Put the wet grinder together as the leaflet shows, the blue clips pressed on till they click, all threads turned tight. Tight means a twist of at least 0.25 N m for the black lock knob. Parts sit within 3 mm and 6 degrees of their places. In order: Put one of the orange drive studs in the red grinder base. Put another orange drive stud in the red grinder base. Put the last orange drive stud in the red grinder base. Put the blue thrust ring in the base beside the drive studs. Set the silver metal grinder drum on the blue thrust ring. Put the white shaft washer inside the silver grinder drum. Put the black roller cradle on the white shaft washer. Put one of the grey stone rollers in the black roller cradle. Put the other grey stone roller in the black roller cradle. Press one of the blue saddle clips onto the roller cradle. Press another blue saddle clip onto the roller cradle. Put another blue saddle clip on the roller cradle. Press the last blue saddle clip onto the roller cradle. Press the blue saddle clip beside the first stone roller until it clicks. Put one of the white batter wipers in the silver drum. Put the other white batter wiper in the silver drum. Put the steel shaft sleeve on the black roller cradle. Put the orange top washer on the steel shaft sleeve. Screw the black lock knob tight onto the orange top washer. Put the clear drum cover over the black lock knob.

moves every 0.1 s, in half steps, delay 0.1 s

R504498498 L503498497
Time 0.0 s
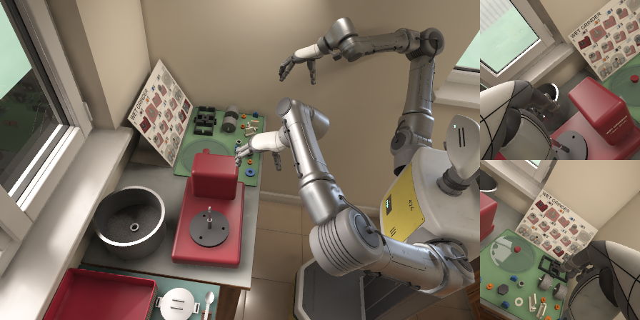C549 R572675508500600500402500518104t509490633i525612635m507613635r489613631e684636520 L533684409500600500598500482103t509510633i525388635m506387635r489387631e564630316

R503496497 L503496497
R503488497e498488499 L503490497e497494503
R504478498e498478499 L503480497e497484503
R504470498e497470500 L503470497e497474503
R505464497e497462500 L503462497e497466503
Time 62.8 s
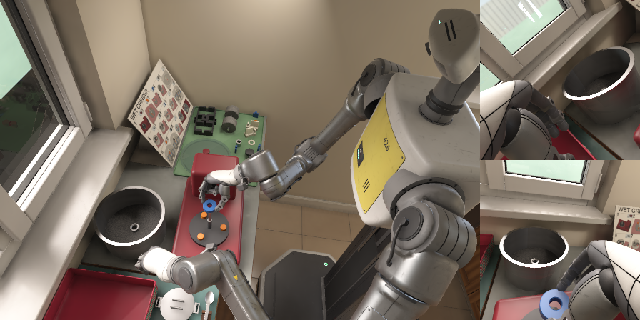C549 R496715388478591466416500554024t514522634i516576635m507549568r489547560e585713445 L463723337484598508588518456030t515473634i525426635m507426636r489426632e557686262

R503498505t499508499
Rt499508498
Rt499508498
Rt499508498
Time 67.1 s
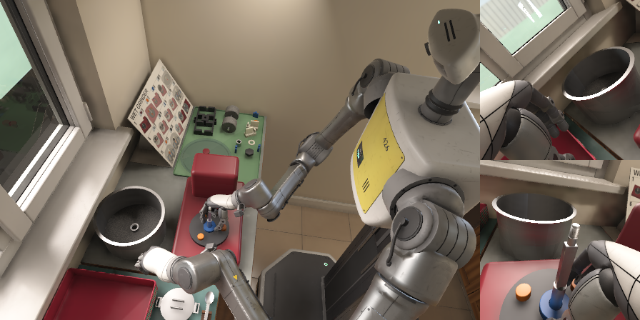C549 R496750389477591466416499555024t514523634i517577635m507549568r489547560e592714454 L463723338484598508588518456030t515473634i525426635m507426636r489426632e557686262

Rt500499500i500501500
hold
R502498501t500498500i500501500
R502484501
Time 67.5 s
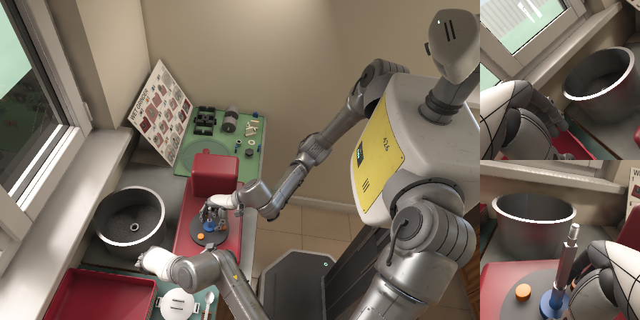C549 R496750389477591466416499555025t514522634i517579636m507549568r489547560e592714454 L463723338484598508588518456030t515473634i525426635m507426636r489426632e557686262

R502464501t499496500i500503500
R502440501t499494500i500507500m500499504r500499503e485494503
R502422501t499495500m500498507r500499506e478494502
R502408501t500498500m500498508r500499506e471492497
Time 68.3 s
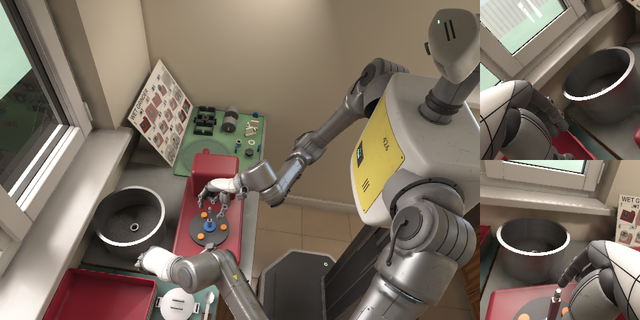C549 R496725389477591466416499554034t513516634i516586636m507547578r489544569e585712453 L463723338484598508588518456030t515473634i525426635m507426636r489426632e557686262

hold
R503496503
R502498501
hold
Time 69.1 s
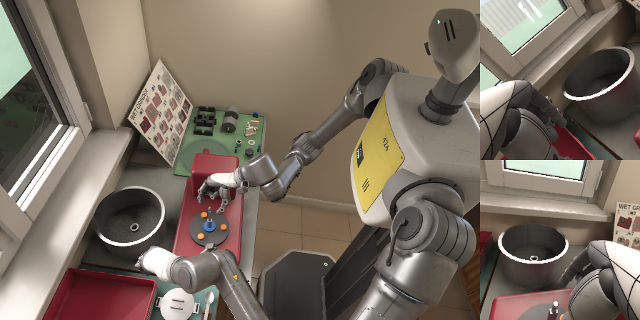C549 R496719389477591466416499554034t513516634i516586636m507547580r489543571e583711452 L463723338484598508588518456040t513483636i523412638m506440625r488435626e557686262

Lt497522497i495482496m501507466r499515453
Li496492497m501500482r501504473
Lm501500491r502501491
Lr501499495
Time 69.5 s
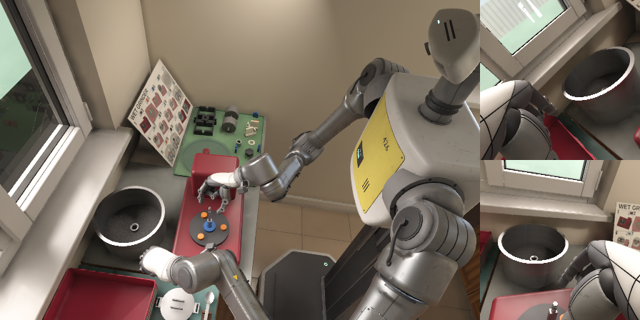C549 R496719389477591466416499554034t513516634i516586636m507547580r489543571e583711452 L463723338484598508588518456072t509509633i517390635m506453583r488457576e557686262

R502496504500498500500i500498499 L500498503t501496501i499500500
R505486517503492503500t501504501i500495500 L492500509499504502500t501493501i500503500
R502474530507484503500t501507500i500492500 L482502516496510505500t502490501i500506500
R486472540512472504500t502510500i500490500 L475502521495518506500t502490500i500509500
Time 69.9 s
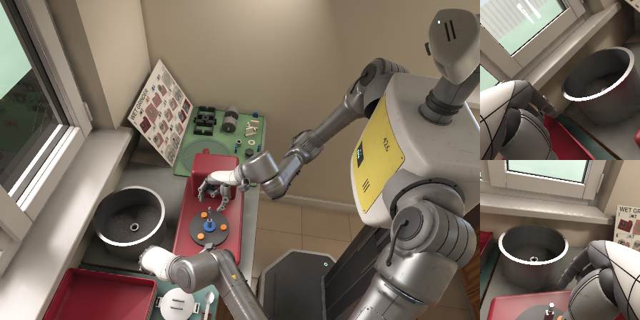C549 R496718391478592467414498551030t513518634i517582635m507547580r489543571e583711454 L462724338484598507587518454064t510504634i516394636m507453580r489456571e556686262

R466478542513462506500t502508500i500495500 L474502523492524507500t502491500i500509500
R452486541518454507500t500502500i499496500e455452587 L470500525490528510500t502491500i500510500
R445490536519450508500t500502500e450442588 L467500525488532511500t502490500i500510500
R441494535519450508500t500503499i500495499e449438582 L464500525490534512500t502490500i500510500
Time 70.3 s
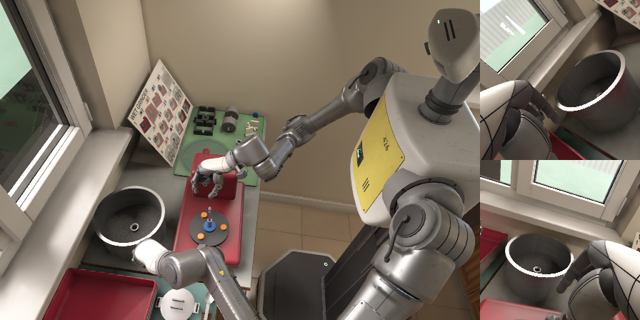C549 R488714399483594472404489524019t515526634i516575636m507547580r489543571e577704468 L455724343479598504576519438046t512492634i516407636m507453580r489456571e549682264

R439498531518450509500t500501500i500499500e451436574 L463498527490534512500t502490500i500510500
R439502528518450509500t500501500i501498500e451432564 L465498528490534512500t502491500i500510500
R439504528519448508500t500506499i501493499m500500498r500500498e450428555 L465496528490534512500t501492500i500511500
R439508528519448508500t500501500i500499500m499500500r500501500e449426544 L463498527488536511500t501493500i500506500
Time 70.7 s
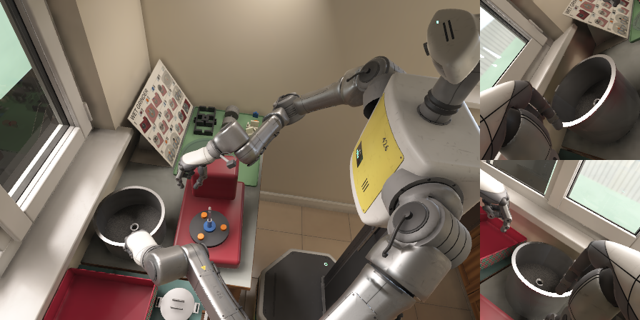C549 R475714405486597480403483486015t515528634i517572635m507547580r489543571e566691483 L446725349471596503557519420027t514480634i516420636m507453580r489456571e539674266

R439510525518450509500t500499500i499503500r500500501e447424534 L463498527488536511500t500501500
R438514522518450509500m500500501r500500501e441422525 L463498527490534512500t500497499i500508498m500500499r500500499
R438516522519450508500e437420514 L466500526490534512500t500499500i500503500m499500500r500501500
R440520521519450508500 L466502526487536513500t501496500
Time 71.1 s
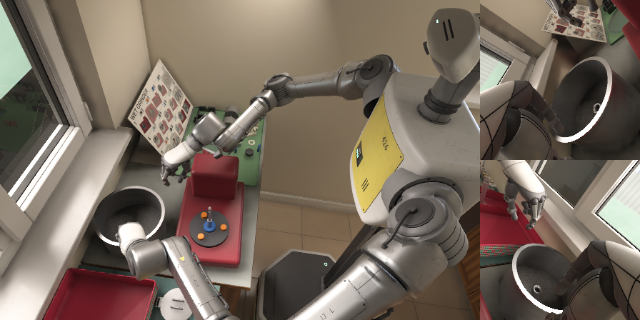C549 R462718410486598489416482449015t515528634i516573635m507547580r489543571e555675491 L438725354464593503533516407019t514476634i517428635m507453580r489456571e527663270

R439522518519450508500 L464502525487536513500t500499500i500501500
R441524516519450508500 L464504525488534511500t501492499i501508498m500500498r500499498
R441526516519450508500 L466506524488534511500t500499500i499499500m501500500r500499500
R442528515519450508500 L468510523488534511500r500500501
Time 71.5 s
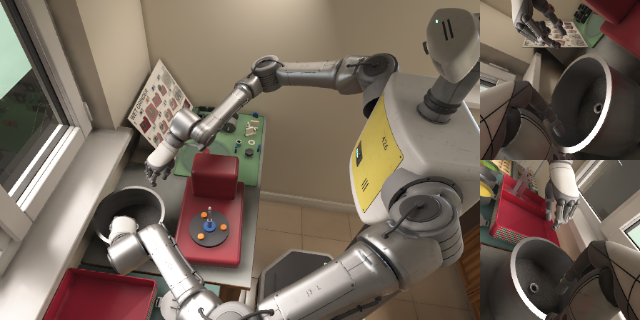C549 R449723414483598497441488420016t515528634i516573635m507547580r489543571e541658490 L429727359457590505507509401012t515470634i517432635m506453579r489456570e516651280

R443528513519452508500 L475516521488532511500
R447530509518454509500 L483526517490528510500
R455532505517460508500 L490532512492522507500
R470536502512472504500 L497532507496512505500
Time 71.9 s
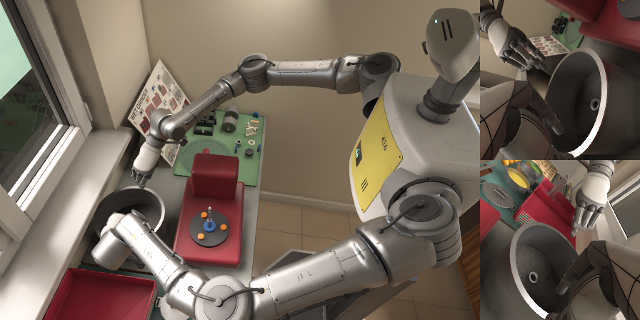C549 R436730417476597503472496404016t515528634i516573635m507547580r489543571e529649476 L423731364452587509485501401016t515472634i516427636m507453580r489457572e512654292

R484534500506486502500 L502528501
R497522500 L504516498
R503506500502498501500
hold
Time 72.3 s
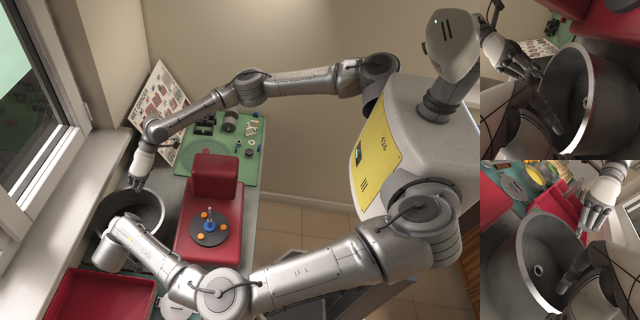C549 R432736417475597504481499402016t515528634i516573635m507547580r489543571e526654463 L422737364451587510481501402016t515472634i516427636m507453580r489457572e512658298

hold
hold
hold
R506496499 L506496499
R508494499 L508494499
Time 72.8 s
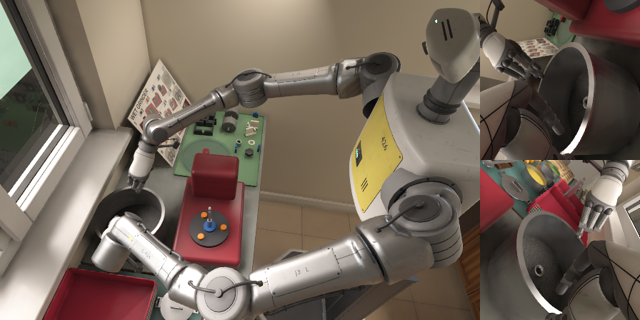C549 R432736417475597504482500402016t515528634i516573635m507547580r489543571e525654463 L422737364451587510481500402016t515472634i516427636m507453580r489457572e512658299

hold
hold
hold
R506514499 L504514501
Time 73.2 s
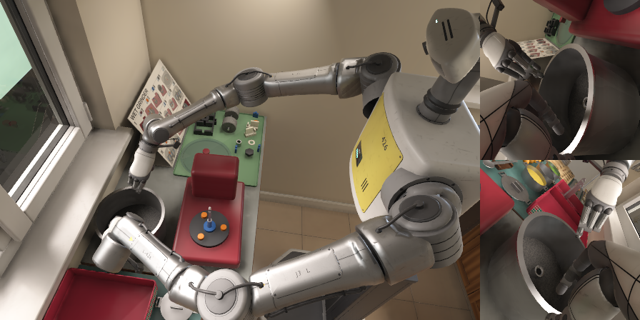C549 R432736417475597504482500402016t515528634i516573635m507547580r489543571e526654463 L423736364451587510481500402016t515472634i516427636m507453580r489457572e512658297

R507532498 L503532500
R507538498 L503538500
R504530501 L504532501
R506518502 L506516499
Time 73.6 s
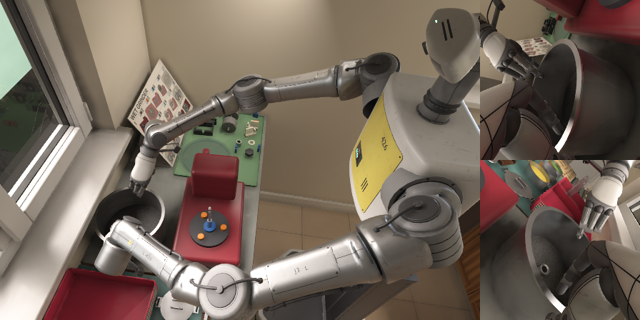C549 R432743417475597504482499402016t515528634i516573635m507547580r489543571e526657459 L422743364451587510481501402016t515472634i516427636m507453580r489457572e513661302

hold
L506494499
hold
R506494499 L504496501
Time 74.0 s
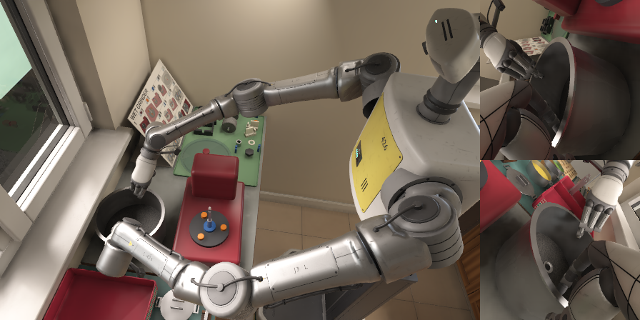C549 R433745417475597504482500402016t515528634i516573635m507547580r489543571e526659456 L422744364451587510481500402016t515472634i516427636m507453580r489457572e514663304

hold
Rt500502500i500498500 Lt500497500i500505500
Rt500504500i500496500 Lt501496501i501506500
Li501506500
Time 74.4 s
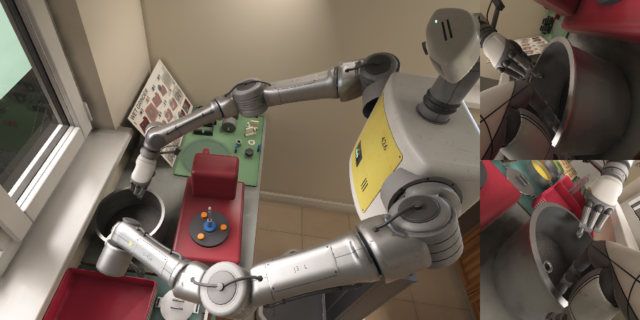C549 R432745417475597504482500402014t515529634i516572635m507547580r489543571e526659456 L422745364451587510481500402014t515471634i516429636m507453580r489457572e513663304

Rt500503500i500496500 Lt501496500i501506500
Rt500502500i500496500 Lt501494500i500506500
Rt500502500i500496500 Lt501494500i500506500
Rt500503500i500496500 Lt501495500i501506500
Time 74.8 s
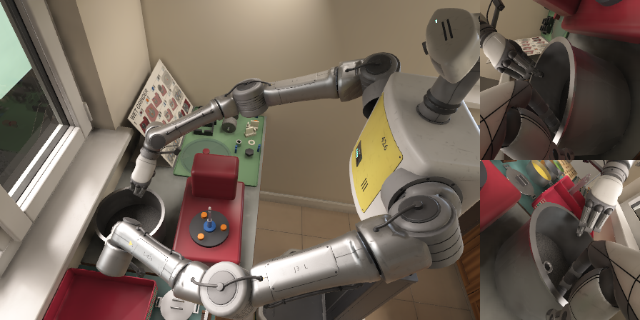C549 R432745417475597504482500402008t516533634i516567635m507547580r489543571e526659456 L422745364451587510481500402004t516465635i517437636m507453580r489457572e513663304

Ri500495500 Lt501495500i501506500
Rt500503500i500495500 Lt501495500i501506500
Rt501503500i501495500 Lt501495500
Ri501495500 Lt500498499
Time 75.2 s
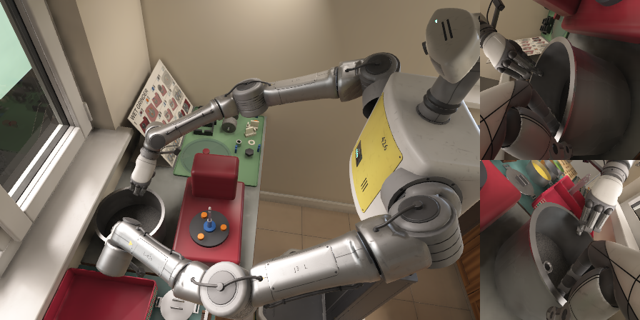C549 R432745417475597504482500402002t516536634i517562636m507547580r489543571e526659456 L422745364451587510481500402000t517460635i518443636m507453580r489457572e513663304

Rt501503501i501495500 Lt501488495i502513495m500500499r500500498
Ri500495500 Lt502477490i504525489m500500497r500500497
Rt500504501 Lt503470486i506532483m500500496r500500497
R512490494t501505500i500500499 L509490495t503471487r500500497
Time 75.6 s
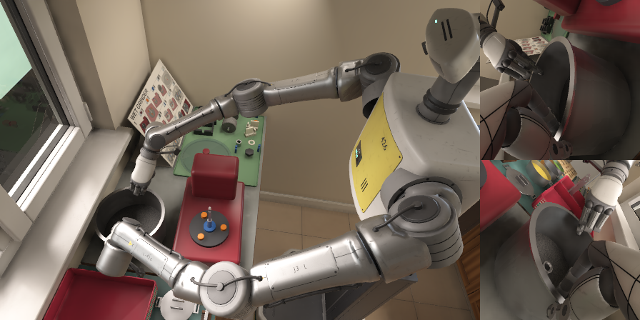C549 R432745417475597504482500402000t517539635i518557636m507547580r489543571e526659456 L422745364451587510481500402000t517458634i518444636m507453578r489457569e513663304

R521482486t501506498i501493498 L518480484t503471487m500500497r500500497e498488470
R533476472t502519493i503482493m500500498r500500497 L531474471t503471486m500500497r500500497
R545472460t504529487i506471486m500500496e506484541 L543468460t503472487m500500497r500500497
R547456471t504532485i507468483r500500497e503472544 L542448470t503471486m500500497r500499497
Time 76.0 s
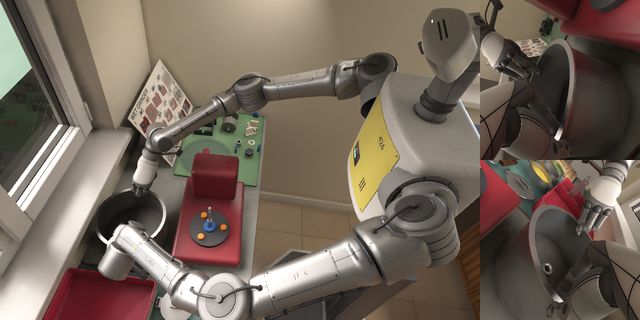C549 R436743414475597504481500402000t517540635i518557636m507547579r489543570e527658463 L426744361451587509481500402000t517457634i518444636m507453574r489457565e514661297

R533426501t504531485m500500497r500500497 L534416502t503471486m500500497r500499497
R522400530t503530486m500500497r500500497 L523398532t503471486m500500497r500499497
R517396542t503530486m500500497r500500497 L516398544499502502500t503471486m500499497r500499498
R525398536500504500500t503530486m500500497r500501497 L522402536499504502500t503471486r500499499e483450492
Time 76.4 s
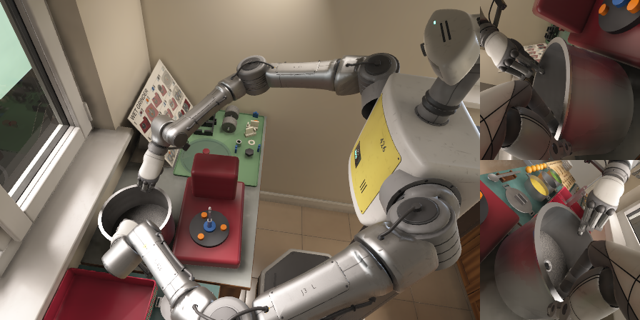C549 R442730414474597504482499402000t517541634i518556636m507547574r489543566e529650476 L431730361451587510481500402000t517457634i518444636m507453570r489455561e515653283

R541402515500506500500t503530486m500500497r500501497 L533402516500506500500t503471486m500499498r500498499e490446477
R556400494501506498500t503530486m500500497r500501497e512440548 L545400498500506500500t503472486e499448466
R567400484503508500500t503530486m500500497e514444543 L554402490500508500500t503471486e505450463
R569402484503508500500t503530486m500501498r500501498e517452537 L554402487502508501500t503471487e506452464
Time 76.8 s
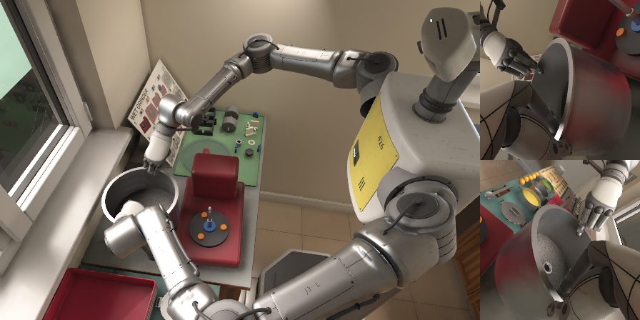C549 R450712417475597504478499403000t517541634i518556636m507547570r489545562e533639490 L437712364452587511477500403000t517457634i518445636m507452568r489453560e514642277

R570408487501508498500t503531486m500501498e518456532 L554406490500510500500t503471486e506450467
R571414488501510498500t503531486m500501499r500502499e519460531 L555410493500510500500t503471486e510454469
R577422490501510498500t503530486m500501499e525466533 L562420496500510500500t503471487e512458469
R590434490501510498500t503530486e528480533 L574434498500510500500t503471487e517466470
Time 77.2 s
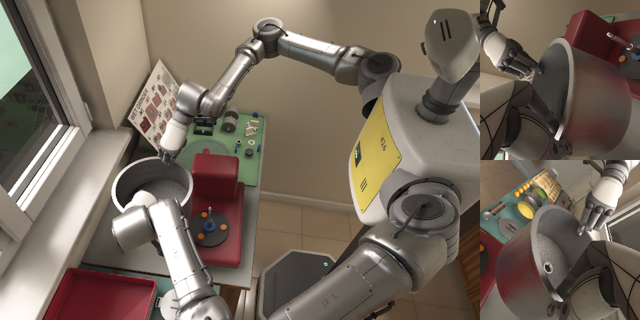C549 R464695414475597506471499404000t517541634i518556636m507548568r489546560e539629499 L448695362452587515471500404000t517457634i518444636m507452567r489453560e518631267

R604450492501510498500t503530486e534494535 L585450499500510500500t503471487e519472469
R612468492503510500500t503531486e533506529 L592466500500512500500t503471486e517486475
R615484495503510500500t503530486e534516528 L596482503500512500500t503471486e519494477
R611494497501510498500t503530486e534520525 L593490506500510500500t503471486e517498483
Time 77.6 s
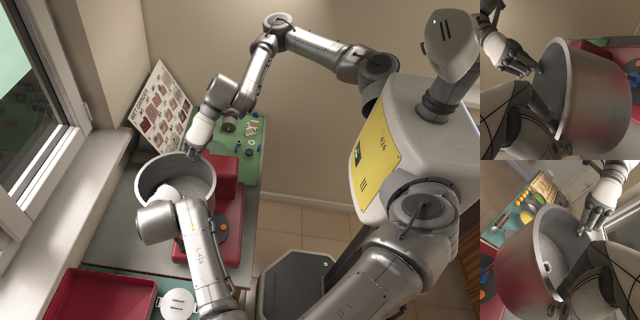C549 R485687413475596508464499407000t517541634i518556636m507549568r489547560e548629508 L465688362454587519463500407000t517457634i518444636m507452567r489453560e523625259

R604498499501510498500t503530486e532522521 L590496506500510500500t503471486e515498481
R589498498501508498500t503530486e523518513 L577496506500508500500t503471486e513502487
R571496498503506497500t503531486e515514510 L562496503498506499500t503471486e509504492
R545494498503504497500t503531486e504506501 L540492501t503471486e501502498
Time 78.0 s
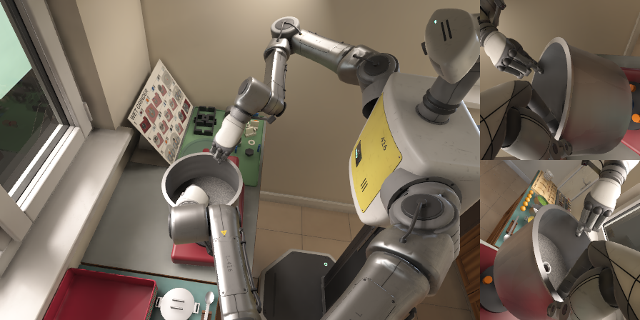C549 R504688413476597509458498409000t517541634i518556636m507549568r489547560e556634514 L481688364455587522458501409000t517457634i518444636m507452567r489453560e528625254

R521494499t503531486e497498497 L521492499499502502500t503471486e497498503
Rt503531486e493494497 Lt503471486e499498504
R503494500503500500500t503530486e493492497 Lt503471486
R504492498t503530486e491492495 L506490499500500500500t503471486
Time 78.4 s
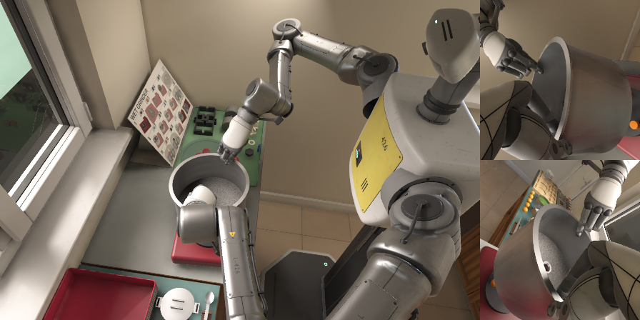C549 R508688412477597510456499410000t517541634i518556636m507549568r489547560e558636515 L484689364455587522456500410000t517457634i518444636m507452567r489453560e529626253

Rt503530486e491492495 Lt503471486
Rt503531486 Lt503471486
R511496496503502500500t503531486 L506496499500502500500t503471486
R513504493504508498500t503531486 L503508500503508500500t503471486
